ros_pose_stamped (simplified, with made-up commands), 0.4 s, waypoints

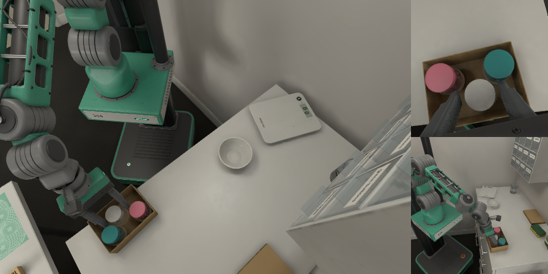R 516 122 60, 25 29 -92, 77 -64 0, 60. Camera 583 382 704, -45 -4 -89, -9 100 0
pose: {position: {x: 0.5159, y: 0.1217, z: 0.0599}, orientation: {x: -0.889, y: -0.414, z: -0.177, w: 0.082}}
gripper: {position: 0.0601}

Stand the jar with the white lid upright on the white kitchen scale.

pose: {position: {x: 0.5166, y: 0.1210, z: 0.0602}, orientation: {x: -0.889, y: -0.414, z: -0.177, w: 0.082}}
gripper: {position: 0.0569}
